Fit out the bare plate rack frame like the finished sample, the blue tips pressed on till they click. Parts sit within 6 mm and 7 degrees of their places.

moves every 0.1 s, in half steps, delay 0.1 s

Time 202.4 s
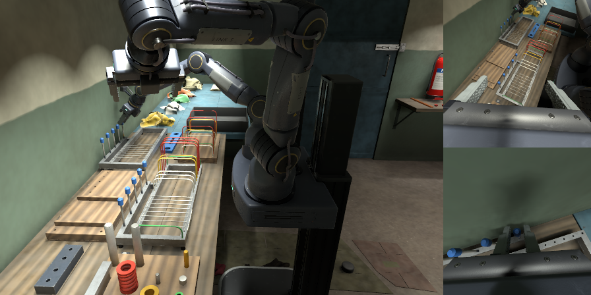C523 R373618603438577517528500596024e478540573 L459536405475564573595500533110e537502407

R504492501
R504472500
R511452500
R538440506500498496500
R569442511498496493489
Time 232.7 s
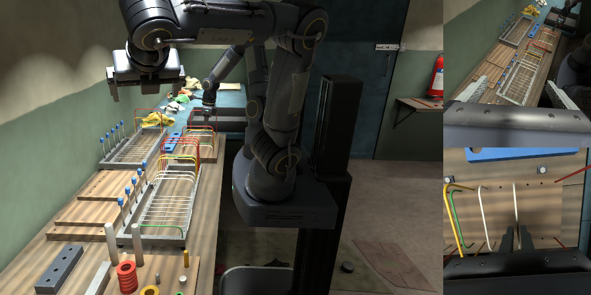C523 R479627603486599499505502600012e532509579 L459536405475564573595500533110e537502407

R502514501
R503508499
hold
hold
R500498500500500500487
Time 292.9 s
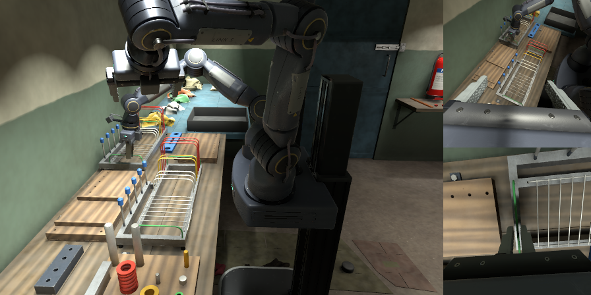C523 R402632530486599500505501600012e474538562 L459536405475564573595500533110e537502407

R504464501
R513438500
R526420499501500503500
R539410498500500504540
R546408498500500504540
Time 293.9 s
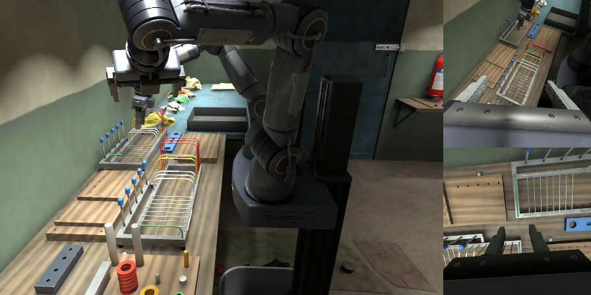C523 R418594530480598501505500600058e497516565 L459536405475564573595500532110e537502407

R511486500
R504496501
hold
hold
hold
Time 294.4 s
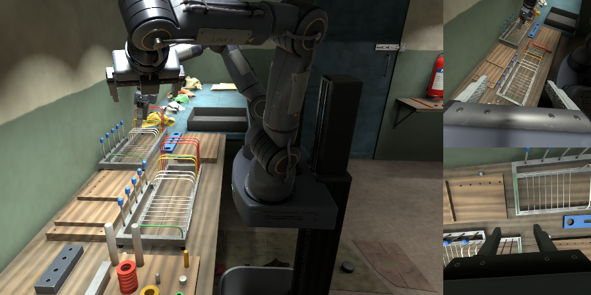C523 R419592530479598501505500600060e499515565 L459536405475564573595500532110e537502407

hold
hold
hold
hold
hold
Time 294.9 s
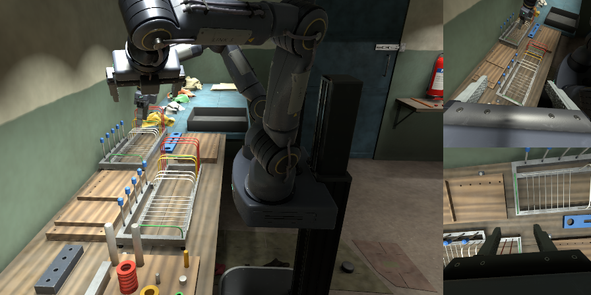C523 R419592530479598501505500600060e499515565 L459536405475564573595500533110e537502407

done
